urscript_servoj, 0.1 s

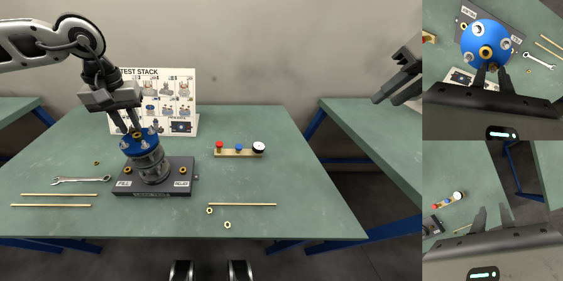R joints 117 78 -87 108 94 -104 -138, 401 -390 1125, 25 -5 -97, -20 -98 0, 29. L joints 109 53 -100 108 -78 91 -113, 421 224 1024, 0 0 -100, -22 98 0, 26. Torso joints 407. Base. Head 0 46. Camera 121 0 1281, 70 0 -72, 0 -100 0
servoj([2.0388, 1.3535, -1.5261, 1.8881, 1.6493, -1.8224, -2.4100]) # right
rq_move(188) # right
servoj([1.9033, 0.9167, -1.7485, 1.8821, -1.3542, 1.5939, -1.9744]) # left
rq_move(195) # left
set_torso([0.407])
set_base([0.000, 0.000, 0.0000])
set_head([-0.0015, 0.8001])

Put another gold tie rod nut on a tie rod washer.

servoj([1.9128, 0.9148, -1.7409, 1.8774, -1.3441, 1.6070, -1.9754]) # left
set_base([0.000, 0.000, 0.0002])
set_head([-0.0004, 0.8002])
